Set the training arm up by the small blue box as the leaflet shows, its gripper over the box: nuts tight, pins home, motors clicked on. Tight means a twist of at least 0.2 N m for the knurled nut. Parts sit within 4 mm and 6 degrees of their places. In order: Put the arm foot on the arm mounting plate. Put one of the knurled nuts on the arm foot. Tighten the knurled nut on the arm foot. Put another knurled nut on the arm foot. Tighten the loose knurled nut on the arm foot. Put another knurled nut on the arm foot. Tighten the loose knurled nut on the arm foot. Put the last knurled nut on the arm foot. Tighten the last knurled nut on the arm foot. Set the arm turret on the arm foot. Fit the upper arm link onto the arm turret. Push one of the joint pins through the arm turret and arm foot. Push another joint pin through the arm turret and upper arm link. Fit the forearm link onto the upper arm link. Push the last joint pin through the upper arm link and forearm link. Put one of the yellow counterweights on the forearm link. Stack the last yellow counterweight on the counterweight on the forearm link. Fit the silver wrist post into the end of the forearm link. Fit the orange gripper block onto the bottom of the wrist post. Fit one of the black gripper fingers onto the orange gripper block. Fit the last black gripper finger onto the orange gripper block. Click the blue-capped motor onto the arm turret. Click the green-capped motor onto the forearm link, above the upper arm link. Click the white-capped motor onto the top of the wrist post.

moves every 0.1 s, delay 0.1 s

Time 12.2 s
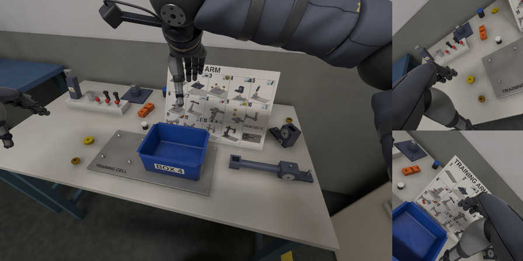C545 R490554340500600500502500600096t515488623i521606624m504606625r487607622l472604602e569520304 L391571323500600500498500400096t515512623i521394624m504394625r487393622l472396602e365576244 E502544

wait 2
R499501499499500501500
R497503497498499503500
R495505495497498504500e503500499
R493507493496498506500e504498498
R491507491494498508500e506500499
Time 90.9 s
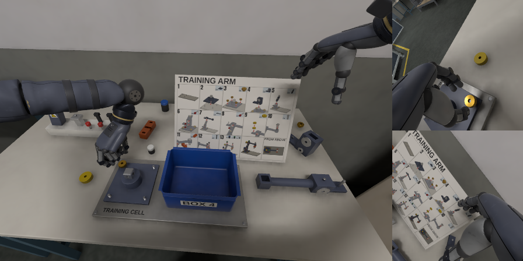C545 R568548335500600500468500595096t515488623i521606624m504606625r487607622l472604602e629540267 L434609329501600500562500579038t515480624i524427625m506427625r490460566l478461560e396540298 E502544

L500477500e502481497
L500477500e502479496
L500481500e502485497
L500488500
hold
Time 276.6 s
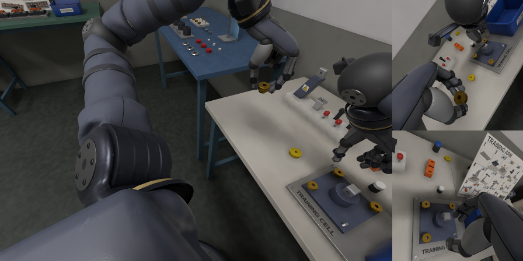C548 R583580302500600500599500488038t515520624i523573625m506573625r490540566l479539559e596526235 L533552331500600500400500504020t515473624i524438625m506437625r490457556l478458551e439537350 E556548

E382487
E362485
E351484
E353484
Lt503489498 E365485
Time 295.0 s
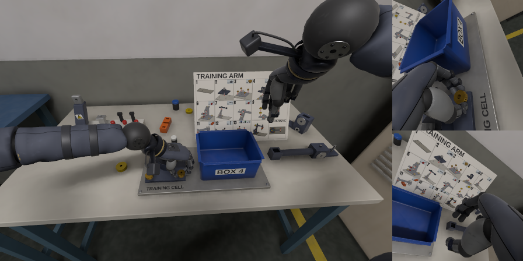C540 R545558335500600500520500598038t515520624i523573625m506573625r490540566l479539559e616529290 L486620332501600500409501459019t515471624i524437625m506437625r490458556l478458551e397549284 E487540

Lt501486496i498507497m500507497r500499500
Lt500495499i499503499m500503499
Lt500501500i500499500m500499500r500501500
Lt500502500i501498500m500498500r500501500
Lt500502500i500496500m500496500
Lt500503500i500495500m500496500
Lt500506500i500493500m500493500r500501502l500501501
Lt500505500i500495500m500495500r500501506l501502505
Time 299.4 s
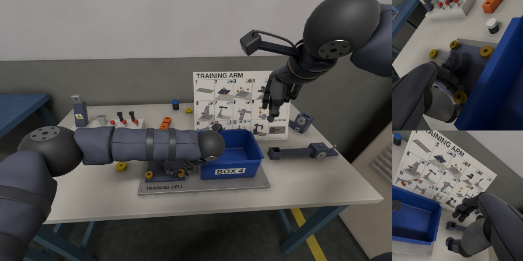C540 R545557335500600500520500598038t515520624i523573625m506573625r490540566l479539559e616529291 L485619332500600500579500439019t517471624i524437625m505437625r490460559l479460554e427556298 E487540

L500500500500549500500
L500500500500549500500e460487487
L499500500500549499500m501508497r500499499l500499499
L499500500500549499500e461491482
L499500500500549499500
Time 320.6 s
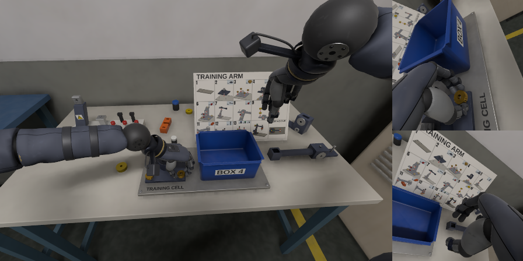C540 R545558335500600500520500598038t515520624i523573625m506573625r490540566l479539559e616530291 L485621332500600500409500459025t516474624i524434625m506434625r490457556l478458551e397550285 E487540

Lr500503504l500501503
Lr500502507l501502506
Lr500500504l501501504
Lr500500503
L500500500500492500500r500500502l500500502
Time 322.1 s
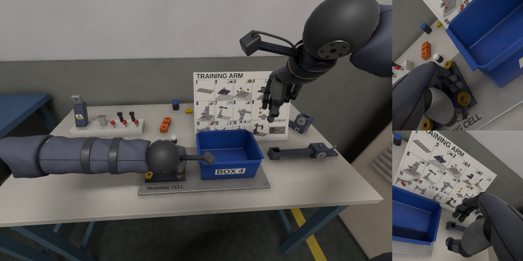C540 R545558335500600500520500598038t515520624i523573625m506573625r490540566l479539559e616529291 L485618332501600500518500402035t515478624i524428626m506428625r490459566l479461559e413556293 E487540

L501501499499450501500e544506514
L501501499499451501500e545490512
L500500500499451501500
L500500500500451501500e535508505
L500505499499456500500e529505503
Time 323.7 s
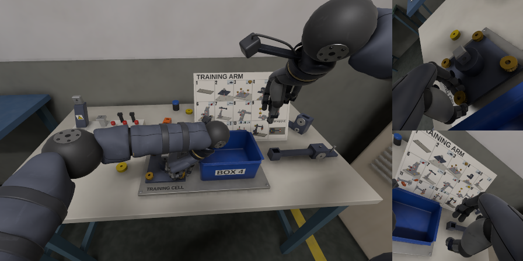C540 R545558335500600500520500598038t515520624i523573625m506573625r490540566l479539559e616530291 L485621332500600500600500501020t515472624i524438626m506437625r490459564l479460558e441559299 E487540

L500500499500510499500r500500497l501500497
L500500499500523499500i498507498r500500497
L499499500500535500500m500507497l500500498e481498499
L499500500500544500500t500488497m500506498r500500497l500500498e471503497
L500500500500548500500t500487497l500500498
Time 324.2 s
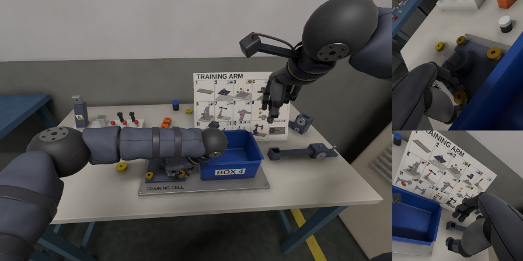C540 R545557335500600500519500598038t515520624i523573625m506573625r490540566l479539559e616529291 L485620332500600500583500445020t516472624i524437626m506437625r490460560l479460554e432558298 E487540

L500499500501549500500t500485496i499509497m500507497r500499497l500499498
L500500500501549500500t500483495i499510497l500499498
L500500500500549500500t500485495i499509497r500499498l500499498
L500499500500549500500t500484495r500499498
L499500500500548500500l500499499e460490483
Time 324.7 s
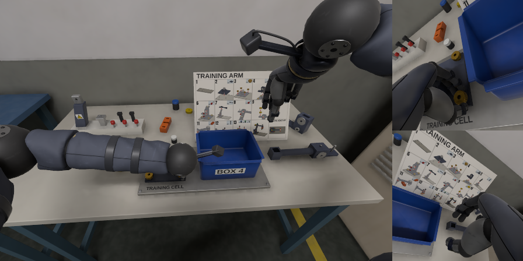C540 R545557335500600500520500598038t515520624i523573625m506573625r490540566l479539559e616529291 L485620332500600500514500401020t515472624i524438625m507437625r490458557l478459552e411553293 E487540

L499500499500548500500t500483495r499499499
L500499499500549499500t500481495i498510497m499508497r499499499
L499500500499544499500
L499500500499537499500t501482495e490486492
L499500500500533500500m500509496
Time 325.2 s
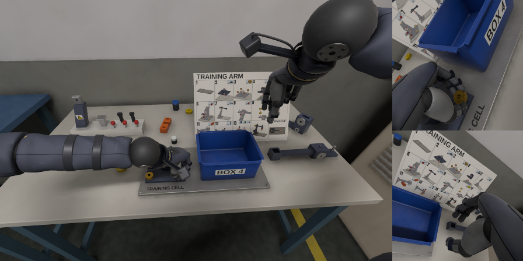C540 R545558335500600500520500598038t515520624i523573625m506573625r490540566l479539559e617530291 L486621332500600500435500424019t515471624i524437626m506436625r489457556l478458551e399548285 E487540

L499499500500531500500
L499499501499530499500
L500499501500523499500t500485496m500508497
L500499500t500483494m500509496
Lt499486496i499510497m500507498
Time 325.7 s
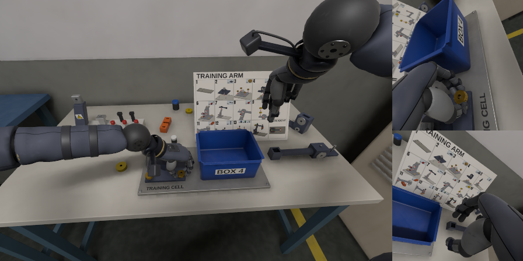C540 R545557335500600500520500598038t515520624i523573625m506573625r490540566l479539559e616529291 L485620332500600501409501459019t516471624i524437626m506437625r489457556l478458551e397549284 E487540

L500499500499500500500t498488496i499509497m500506497
Lt498486496m500507497
Lt499484495i498510497m500508497
Lt499491498i499505499m500504499
Lt501500500i500499500m500500501
Lt500502500i500498500m500498500
Lt500503500i500497500m500497500
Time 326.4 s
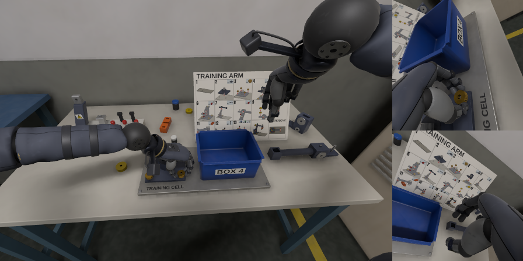C540 R545558335500600500520500598038t515520624i523573625m506573625r490540566l479539559e616529291 L485620332500600500409500459022t516473624i525435626m506436626r489457556l478458551e397549285 E487540

Lt500503500i500497500m500496499
Lt500506500i500492500m500493500r500501502l500501501
Lt499504500i499494500r501503503l500500503
Lr500502506l500501503
Lt499500500r500501504l501502506
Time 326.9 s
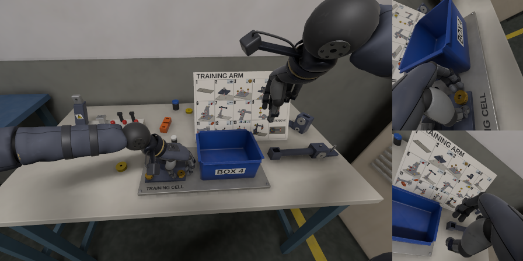C540 R545558335500600500520500598038t515520624i523573625m506573625r490540566l479539559e616529291 L485620332500600500409500459036t515478624i524428626m506428626r490460560l478459554e397549285 E487540

Lr500500503
L500501500500495500500r500500502l500500503
L500501500500486500500r500500502l500500502
L500500499500478501500r500500502e502488500
L500499499500473501500r500500502e500499500
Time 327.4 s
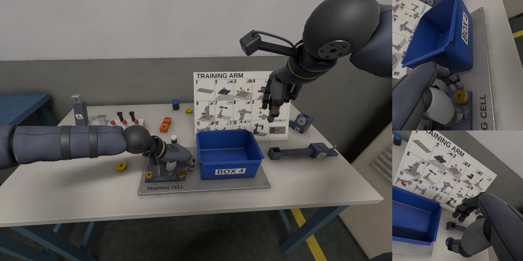C540 R545558335500600500520500598038t515520624i523573625m506573625r490540566l479539559e616529291 L485621332500600500418500442035t515478624i524428626m506428626r490460563l478461559e398546285 E487540

L500500500500471500500r500500502l501500501
L500500501500473499500r500500502
L501499501501479499500
L501499500501488500500
hold
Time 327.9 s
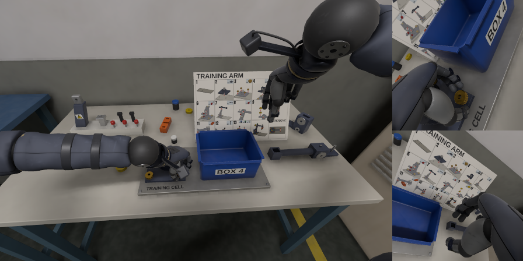C540 R545558335500600500520500598038t515520624i523573625m506573625r490540566l479539559e616529291 L485620332500600501449501414035t515478624i524428626m506428626r490460566l479461560e399549286 E487540

hold
L499500500t500495500i500507499m500506499
hold
Li500506500m500506500
L500500500t500496500i500504500m500505500
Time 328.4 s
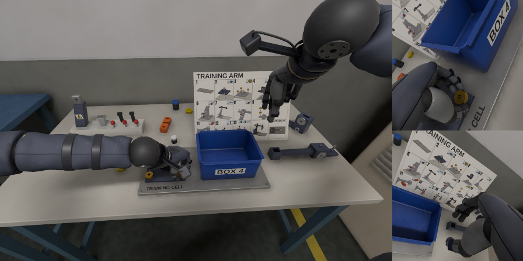C540 R545558335500600500520500598038t515520624i523573625m506573625r490540566l479539559e616529291 L485620332500600500449500414025t515474624i524434625m506434625r490460566l479461560e399549286 E487540

Lt500496500i500504500m500504500
Lt500501500i500501500m500505500
Lt500497499i500502499m500501499
Lt501484495i499508497m500507497r500500498l500500498
Lt503471490i498514495m499512494r500500497
Lt504466486i497516494m499515493l501500497
Lt504468487r500500497
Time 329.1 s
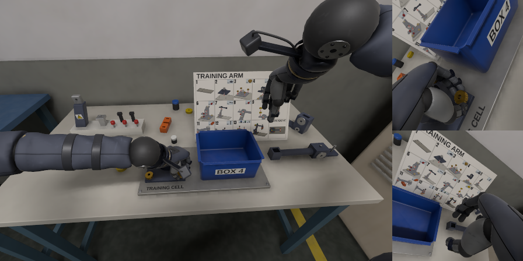C540 R545558335500600500520500598038t515520624i523573625m506573625r490540566l479539559e616529291 L485620332500600500449500414019t515471624i524437625m506437625r490460563l479460557e399549286 E487540

Li497516494m500515493r500500497l501499498
Ll500500498
Lr500500497l500500498
L500500500500501500500
L500500500500503500500r500499497l500499498
L500500500500506500500
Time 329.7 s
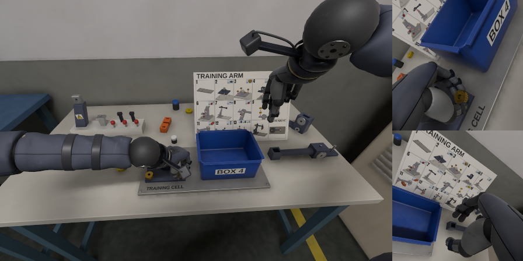C540 R545558335500600500520500598038t515520624i523573625m506573625r490540566l479539559e616529291 L485620332500600500448500415018t515471624i524437625m507437625r490460559l479460554e399549285 E487540

L500500500500509500500
L500500500500511500500r500499498l500499498
L501500500500511500500
L501500500500511500500
L501499499500511500500m499514494r499498499
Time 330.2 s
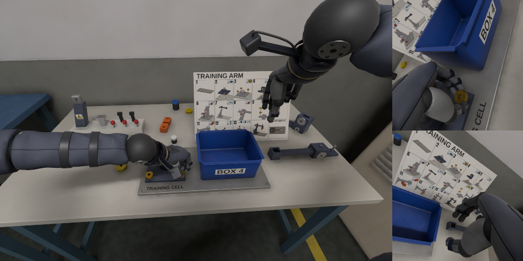C540 R545558335500600500520500598038t515520624i523573625m506573625r490540566l479539559e616529291 L485620332500600500433500425018t517471624i524437625m507438624r490459556l478458551e398548285 E487540

L501500499500511500500
L501500499500511500500
L500499499500511500500e501495500
L500500499500512500500
L501500499500512500500t499469487m499513494
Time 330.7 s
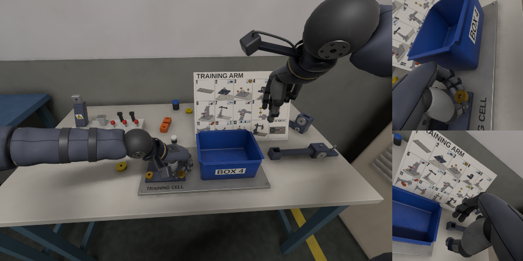C540 R545558335500600500520500598038t515520624i523573625m506573625r490540566l479539559e616529291 L485620332500600500419500441018t519470624i524436625m506439624r490457556l478458551e398546284 E487540

L501500499499511500500
L501500499499510500500
L501500499500509500500
L500499499500508499500t497469487
hold
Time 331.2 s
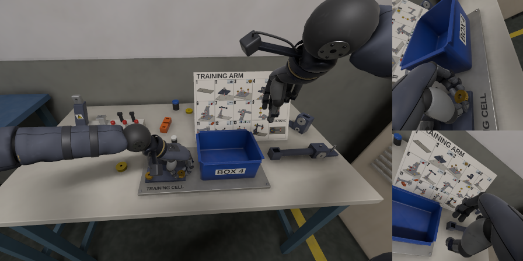C540 R545558335500600500520500598038t515520624i523573625m506573625r490540566l479539559e616529291 L485620332500600500410500457017t519470624i524437625m505439624r490457556l478458551e397550284 E487540

L500500499500501500500
hold
Lt495469487
Lt496479493i499511497m501508497
Lt499495499i500503500m500502500
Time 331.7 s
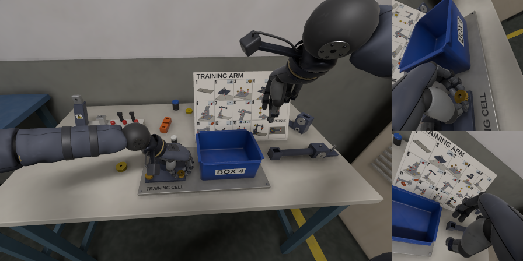C540 R545558335500600500520500598038t515520624i523573625m506573625r490540566l479539559e616529291 L485621332500600500409500459017t518470624i524436625m505439624r490457556l478458551e397550284 E487540

Lt500501500i500499500m500499500
Lt500502500i499498500m500498500
Lt500503499i499497499m500497499
L500500499t499505500i500495500m500494500r500500501l500500501
Lt498506500i500494500m501491500r500502504l501502503
Lt497504501r500501504l501503504
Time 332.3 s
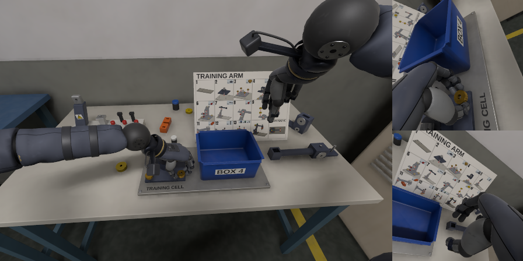C540 R545558335500600500520500598038t515520624i523573625m506573625r490540566l479539559e616529291 L485621332500600500409500459028t519475624i523432625m505433625r490457556l478458552e397550284 E487540

Li500498500m501496500r500502507l500501503
Lt498500500l501502503
L500500501500497500500r500500504l500500502
L500500500500489500500t499500500r500500502
L500500499500480501500r500500502l501500502
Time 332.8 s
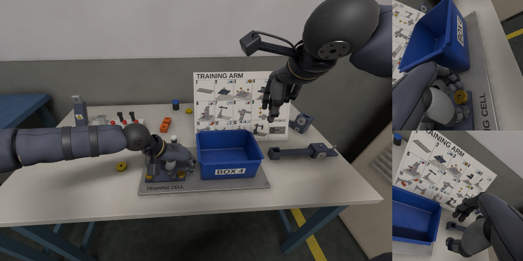C540 R545558335500600500520500598038t515520624i523573625m506573625r490540566l479539559e616529291 L485621332500600500411500455035t516478624i524428625m506428625r490460564l478461557e397548284 E487540

L500500499500474501500l501500502e501494500
L501499500500471500500
L500500500500472499500l500500501
L500499500501476499500l500500501
L500500500501485500500
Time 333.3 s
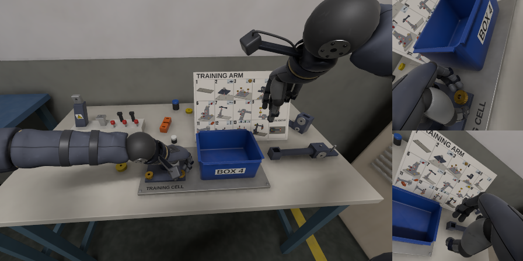C540 R545557335500600500520500598038t515520624i523573625m506573625r490540566l479539559e616529291 L485620332500600500442500419036t515479624i524428625m506428625r490460566l479461559e398549285 E487540

L501499501500495500500
L500500500
Lt500496500i500503500m500503500
Lt500495500i500504500m500504500
L500500500t500495500i500504500m500504500
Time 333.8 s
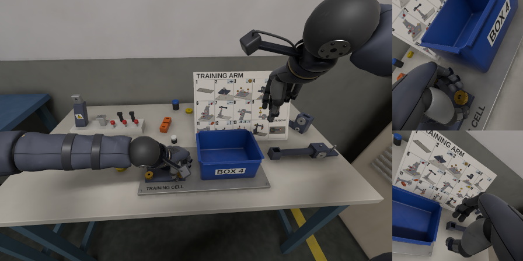C540 R545557335500600500520500598038t515520624i523573625m506573625r490540566l479539559e616529291 L485620332500600500449500414032t515477624i524430625m506429625r490460566l479461559e399549286 E487540

Lt500495500i500504500m500504500
Lt500496500i500504500m500504500
Lt499500500i500504500m500504500
Li500504500m500504500
Li500499500m500504500
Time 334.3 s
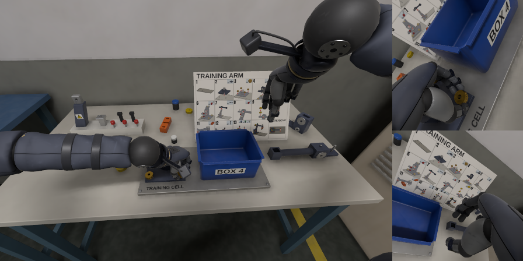C540 R545557335500600500520500598038t515520624i523573625m506573625r490540566l479539559e616529291 L485620332500600500449500414023t515474625i524436625m506436625r490460566l479461559e399549286 E487540

Li500499500m500504500
Lt501487497i499505499m500503499r500500499l500500499
Lt502476493i499511497m500508496r500500497l501500497
Lt502482495i499509498m500506497
Lt502481494i499509497m500508496r500500497l501499497
Lt502479493i498511497m500509496r500500497l501499497
Lt502477492i498511496m500510496
